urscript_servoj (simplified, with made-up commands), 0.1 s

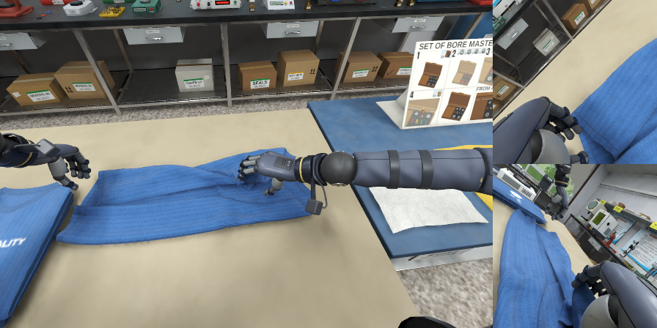R joints 82 58 -107 121 44 -10 31, 468 -73 69, 21 38 -90, 45 78 43, 64, tips 15 7 124, 21 86 125, 4 86 125, -13 87 122, -27 89 109. L joints 50 73 -49 105 71 -67 19, 521 384 93, -13 2 -99, -98 16 14, 25, tips 15 -27 124, 21 -67 126, 4 -67 126, -12 -67 122, -28 -69 109. Torso joints 636. Base. Head -7 49. Camera 128 -10 545, 66 -8 -75, -12 -99 0
right: servoj([1.4230, 1.0164, -1.8724, 2.1096, 0.7681, -0.1806, 0.5459])
right: rq_move(84)
right: set_thumb([0.015, 0.007, 0.124])
right: set_index([0.021, 0.086, 0.125])
right: set_middle([0.004, 0.086, 0.125])
right: set_ring([-0.013, 0.087, 0.122])
right: set_little([-0.027, 0.089, 0.109])
left: servoj([0.8782, 1.2759, -0.8556, 1.8273, 1.2419, -1.1750, 0.3381])
left: rq_move(190)
left: set_thumb([0.015, -0.027, 0.124])
left: set_index([0.021, -0.067, 0.126])
left: set_middle([0.004, -0.067, 0.126])
left: set_ring([-0.012, -0.067, 0.122])
left: set_little([-0.028, -0.069, 0.109])
set_torso([0.636])
set_base([0.000, 0.000, 0.0000])
set_head([-0.1207, 0.8495])

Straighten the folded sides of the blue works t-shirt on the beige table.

right: servoj([1.3620, 1.0222, -1.8254, 2.1004, 0.7264, -0.1475, 0.5486])
right: set_middle([0.004, 0.087, 0.125])
right: set_ring([-0.012, 0.086, 0.122])
left: set_index([0.021, -0.066, 0.126])
set_head([-0.1194, 0.8496])
